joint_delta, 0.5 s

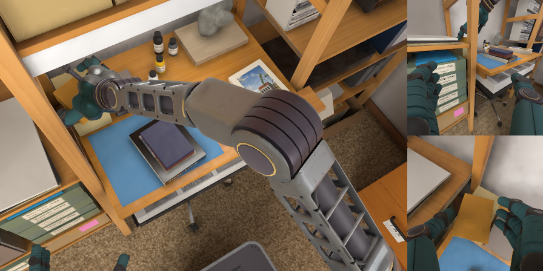R joints -36 53 -23 89 30 3 47, 930 154 152, 64 28 -71, 50 -86 12, 123, tips 0 -77 232, 37 74 234, 0 74 235, -37 74 235. L joints 75 46 7 129 76 71 -99, 487 354 54, 82 -57 -7, -57 -82 3, 202, tips 0 120 232, 37 -117 234, 0 -117 234, -37 -117 234. Torso joints 21. Camera 243 171 1173, 33 -26 -91, -51 -86 6

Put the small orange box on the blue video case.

R515504518502497486493499t500500500i500500500m500500500r500500500 L500500500499499500500500
